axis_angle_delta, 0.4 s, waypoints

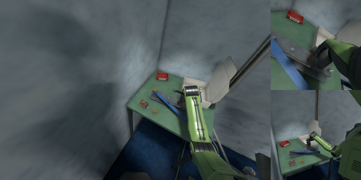R 606 -336 91, 0 0 -100, 84 -54 0, 23, tips 15 28 124, 21 67 125, 4 67 125, -12 68 122. Base. Head 1 45. Camera 132 1 676, 70 1 -71, 2 -100 0

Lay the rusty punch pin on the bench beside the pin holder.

position: 0.2 -0.4 -0.1; rotation: -0.32 -0.91 0.27 0.3; gripper: 2.6; thumb: -0.1 -0.2 0.1; index: 0.0 0.0 0.1; middle: 0.0 0.1 0.0; ring: 0.0 0.0 0.0
base: 0.0 0.0 0.0
